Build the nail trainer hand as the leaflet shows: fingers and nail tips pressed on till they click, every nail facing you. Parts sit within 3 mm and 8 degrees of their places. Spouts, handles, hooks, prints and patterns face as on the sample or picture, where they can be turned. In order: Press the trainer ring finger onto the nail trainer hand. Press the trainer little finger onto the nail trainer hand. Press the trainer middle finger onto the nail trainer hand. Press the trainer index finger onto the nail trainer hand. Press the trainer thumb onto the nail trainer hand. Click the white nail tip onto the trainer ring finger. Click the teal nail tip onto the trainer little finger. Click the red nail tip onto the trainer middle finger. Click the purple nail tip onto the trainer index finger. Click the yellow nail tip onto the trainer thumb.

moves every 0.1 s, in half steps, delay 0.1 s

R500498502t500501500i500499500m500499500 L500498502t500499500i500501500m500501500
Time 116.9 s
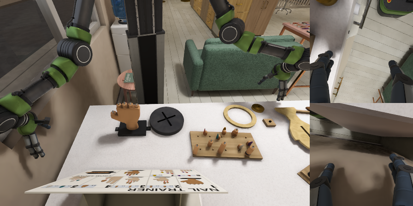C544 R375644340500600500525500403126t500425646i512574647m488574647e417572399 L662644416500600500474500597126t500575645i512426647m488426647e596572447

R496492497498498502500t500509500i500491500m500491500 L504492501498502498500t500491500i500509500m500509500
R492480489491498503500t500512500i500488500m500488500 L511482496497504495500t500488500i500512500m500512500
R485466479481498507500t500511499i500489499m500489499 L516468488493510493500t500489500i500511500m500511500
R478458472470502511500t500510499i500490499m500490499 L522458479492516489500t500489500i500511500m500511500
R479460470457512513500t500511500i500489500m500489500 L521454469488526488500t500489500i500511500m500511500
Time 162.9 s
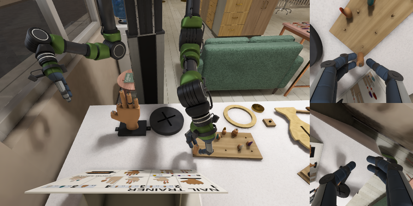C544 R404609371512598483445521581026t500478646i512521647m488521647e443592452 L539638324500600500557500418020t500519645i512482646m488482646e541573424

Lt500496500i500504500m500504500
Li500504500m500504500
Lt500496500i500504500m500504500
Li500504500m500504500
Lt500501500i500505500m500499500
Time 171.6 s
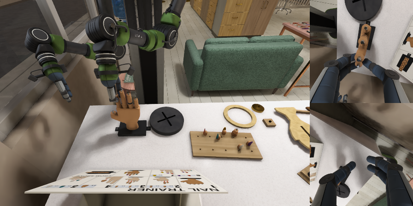C544 R404609371512598483445521581026t500478646i512521647m488521647e443592452 L462599356498600510509510401008t500511643i512486646m488487646e512571433

Lt500506500i500495500m500494500
Lt500507501i500493500m500493500
Lt500506502i500493501m500493501
L501492504t500505502m500496501
L502478502i500499501m500499501
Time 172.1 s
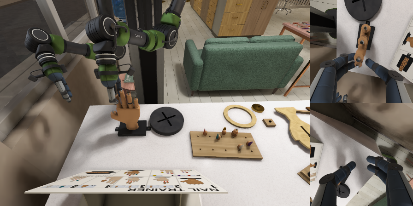C544 R404609370512598483445521581026t500478646i512521647m488521647e443592452 L462599356498600510509510401022t500519644i512480646m488479646e512571433

L500462500498500502500m500501500
L500446500
L507438505498494502500
L522430514500484502500
L550438516502470502500
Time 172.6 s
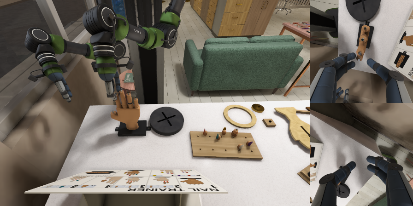C544 R404609370512598483445521581026t500478646i512521647m488521647e443592452 L462592356497600509509509401026t500522645i512479647m488479647e511569431

L583462512502460500500
L615494501502454498500
L635522490503456496500
L645538481503458496500
L648546477503460494500
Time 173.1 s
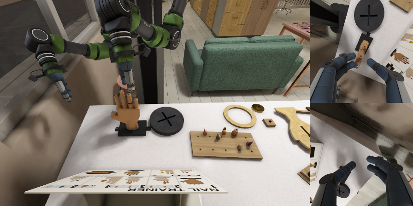C544 R404609371512598483445521581026t500478646i512521647m488521647e443592452 L479586357495600508535510407026t500522645i512479647m488479647e517572431

L648550477501460494500
L645552479501460494500
L645554481501460494500
L647552481499460494500
L647554483499460494500
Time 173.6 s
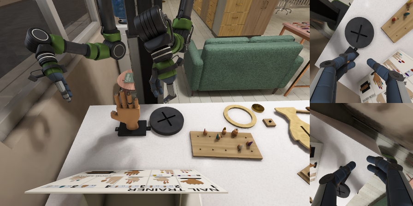C544 R404609370512598483445521581026t500478646i512521647m488521647e443592452 L509596352495600508560510421026t500522645i512479647m488479647e530577433

L646554485499460494500
L646554485499460494500
L646554487497460495500
L646556489497460495500
L645558491495462493500
